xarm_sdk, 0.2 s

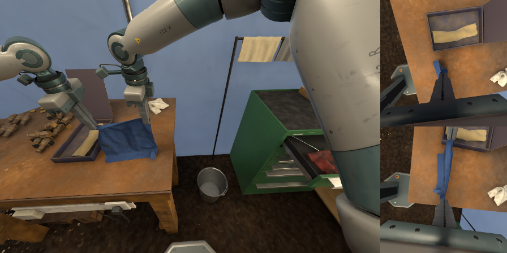R 545 149 261, 9 7 -99, 100 0 10, 2. L 540 359 246, 9 -7 -99, 100 1 9, 2. Base. Head -3 42. Camera 139 -1 590, 74 -4 -67, -5 -100 0
right.set_servo_cartesian([545.0, 148.5, 261.1, 174.5, -3.8, 90.3])
right.set_gripper_position(13)
left.set_servo_cartesian([540.4, 358.8, 245.9, 174.6, 3.8, 90.0])
left.set_gripper_position(13)
base.move(0.0, 0.0, 0.0)
head.move(-3.0, 42.1)

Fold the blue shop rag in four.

right.set_servo_cartesian([574.6, 148.2, 239.1, 174.6, -3.8, 90.3])
right.set_gripper_position(0)
left.set_servo_cartesian([567.9, 359.4, 224.3, 174.8, 3.7, 89.9])
left.set_gripper_position(6)
base.move(0.0, -0.1, 0.0)
